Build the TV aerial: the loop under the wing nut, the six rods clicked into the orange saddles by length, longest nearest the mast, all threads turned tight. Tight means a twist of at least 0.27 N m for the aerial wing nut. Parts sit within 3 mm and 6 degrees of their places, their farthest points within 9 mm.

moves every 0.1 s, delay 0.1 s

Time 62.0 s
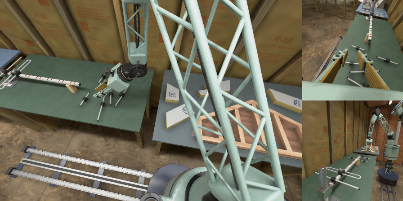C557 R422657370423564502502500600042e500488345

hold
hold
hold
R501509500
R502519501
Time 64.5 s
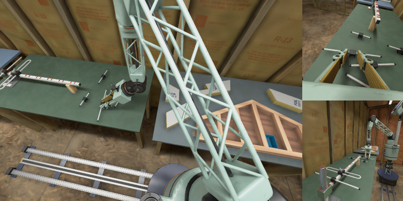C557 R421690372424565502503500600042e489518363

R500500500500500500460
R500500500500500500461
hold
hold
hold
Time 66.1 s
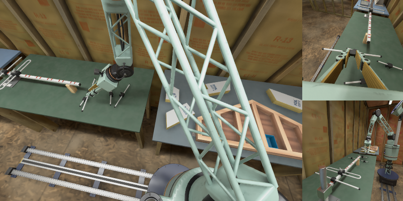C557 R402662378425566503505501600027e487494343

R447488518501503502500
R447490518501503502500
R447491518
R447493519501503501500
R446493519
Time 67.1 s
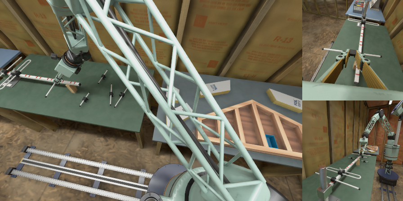C557 R347654397426567507510501599027e463507336

R446497518501503502500
R446497518502503502500
R445497519502503502500
R445498518501503502500
R446498518501503502500
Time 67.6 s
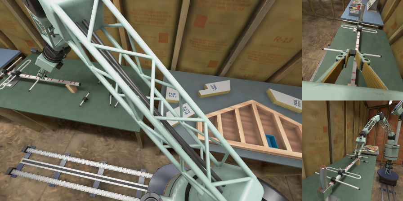C557 R319652406427567510514500599027e450522335

R445499517
R445500517502502503500
R446502517501502503500
R448506516501503503500
R452511515
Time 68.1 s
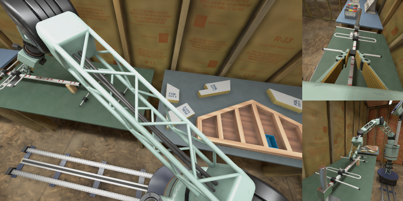C557 R293652414428568512517500599027e437545336

R461517511
R471522508
R484522504
R494519502
R500511501
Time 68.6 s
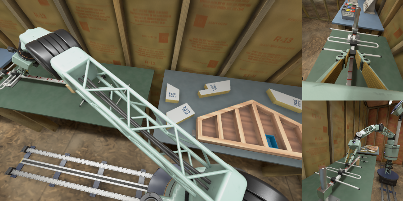C557 R280660418426566514518500598027e431566337

hold
hold
hold
hold
hold
R500503500
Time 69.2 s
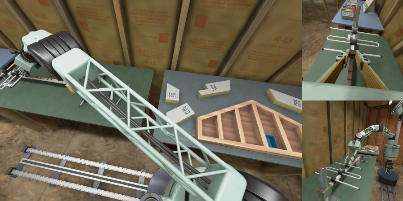C557 R281662418426565514518500598027e431567338

R500505499
R500507499500500501500
R500508500
R500508500
R500508500
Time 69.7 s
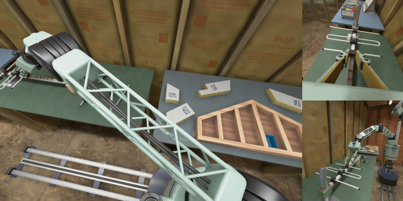C557 R281665418425565514518500598027e431569338

R500510500
R500516500
R500522500
R500527500
R500530500
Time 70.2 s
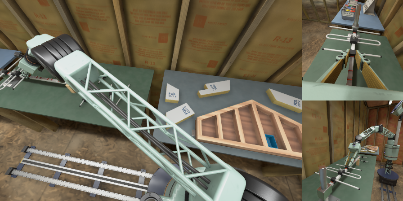C557 R280666418424563514518500598027e430570339

R500531500
R500530499
R500530499
hold
hold
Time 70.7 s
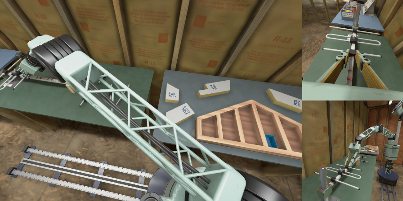C557 R280667418423562514518500598027e430570339

R500521500
R500511500
R500504499
R500498500
R500497500
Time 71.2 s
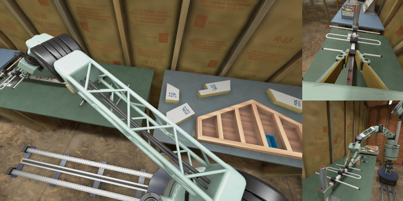C557 R281666418425565514518500598027e431569338

hold
R501496500
hold
hold
R501499500500500500515
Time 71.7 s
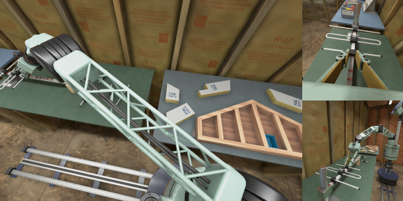C557 R281666418425565514518500598027e431569338

R501501500
hold
hold
hold
hold
hold
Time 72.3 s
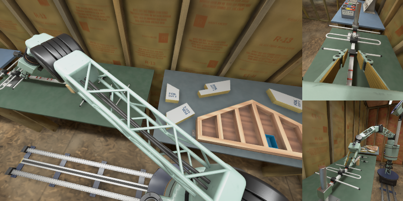C557 R281666418425565514518500598042e431569338

hold
hold
R499502500
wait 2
R501495500
R505488499
R512481498
R520481496500501499500
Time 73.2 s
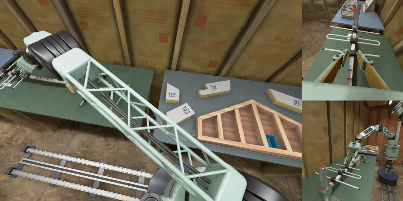C557 R283662417425564514518500598042e432563338

R531486495
R542490493500501499500
R551493492
R554495490499501498500
R555496489
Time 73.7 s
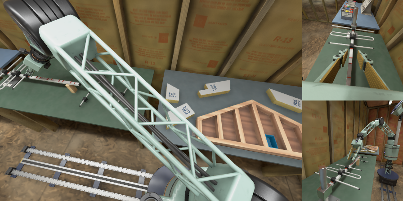C557 R304657415425564517521499598042e442537337

R556497489498501498500
R556499489498501498500
R556500489498501498500
R557500488499501497500
R557501488
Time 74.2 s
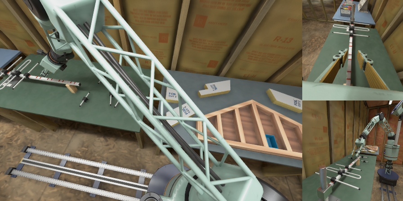C557 R333655410426564520525499597042e455517336

R557501488498501498500
R556503490498501498500
R556503489
R556503489498501498500
R556504490
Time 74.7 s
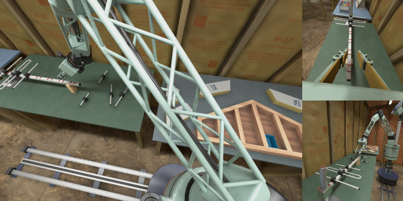C557 R362656405427565522528499596042e468503337

R556504489499501498500
R555506490499501498500
R555507489
R555508491498501499500
R555509491498501499500
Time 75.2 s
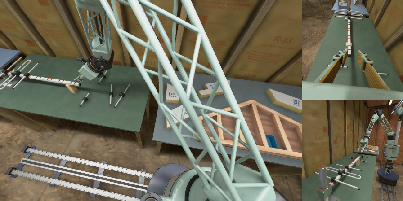C557 R391658400428565524531499595042e481496340

R555509490499501499500
R555510490499501499500
R554512490499501499500
R554513491499502499500
R554514491
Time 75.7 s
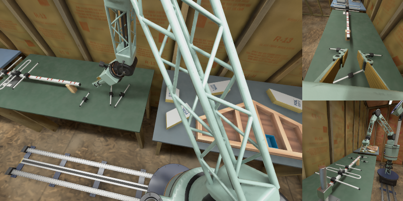C557 R419663396429566527535499594042e494494347

R554515491498501499500
R554516491498501499500
R553517491499502499500
R550520492
R546524494499501499500
